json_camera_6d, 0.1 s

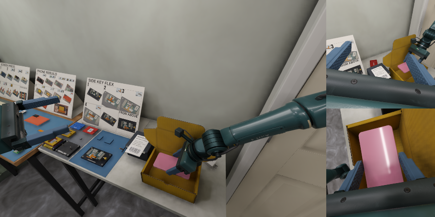R 39 216 514, -53 56 64, 37 -52 77, 69. L -281 14 348, 78 -29 56, 59 63 -50, 110. Base. Camera 569, 0 -83 -56
{"right": {"position": [0.039, 0.216, 0.514], "rotation": [-0.762, -0.644, -0.063, 0.374, -0.518, 0.769], "gripper": 0.069}, "left": {"position": [-0.281, 0.014, 0.348], "rotation": [0.210, -0.716, -0.665, 0.594, 0.634, -0.495], "gripper": 0.110}, "base": [0.000, 0.000, 0.000]}

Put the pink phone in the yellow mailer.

{"right": {"position": [0.039, 0.246, 0.535], "rotation": [-0.765, -0.641, -0.069, 0.366, -0.520, 0.771], "gripper": 0.056}, "left": {"position": [-0.281, 0.014, 0.347], "rotation": [0.210, -0.716, -0.665, 0.594, 0.634, -0.495], "gripper": 0.110}, "base": [0.000, 0.000, 0.001]}
